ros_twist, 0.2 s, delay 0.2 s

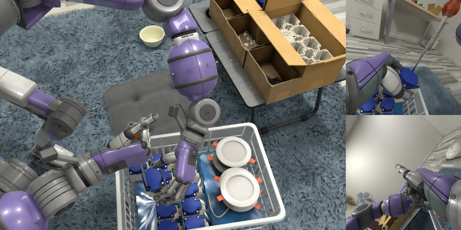R 505 80 634, -18 98 2, 98 18 2, 0, tips 71 93 79, 22 36 64, 5 35 57, -12 35 59. L 534 39 389, -58 -53 -62, -68 73 1, 63, tips 20 -6 125, 21 -81 126, 3 -88 125, -13 -82 121. Camera 751 -225 1166, -29 50 -82, 89 44 -4

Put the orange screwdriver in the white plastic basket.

right_twist: {linear: {x: 0.000, y: 0.000, z: 0.042}, angular: {x: 0.00, y: 0.00, z: 0.00}}
right_gripper: {position: 0.000}
right_thumb: {thumb_x: 0.000, thumb_y: 0.000, thumb_z: 0.000}
right_index: {index_x: 0.000, index_y: 0.000, index_z: 0.000}
right_middle: {middle_x: 0.000, middle_y: 0.000, middle_z: 0.000}
right_ring: {ring_x: 0.000, ring_y: 0.000, ring_z: 0.000}
left_twist: {linear: {x: 0.000, y: 0.000, z: 0.000}, angular: {x: 0.00, y: 0.00, z: 0.00}}
left_gripper: {position: 0.049}
left_thumb: {thumb_x: -0.006, thumb_y: 0.005, thumb_z: 0.000}
left_index: {index_x: 0.000, index_y: 0.000, index_z: 0.000}
left_middle: {middle_x: 0.000, middle_y: 0.000, middle_z: 0.000}
left_ring: {ring_x: 0.000, ring_y: 0.000, ring_z: 0.000}
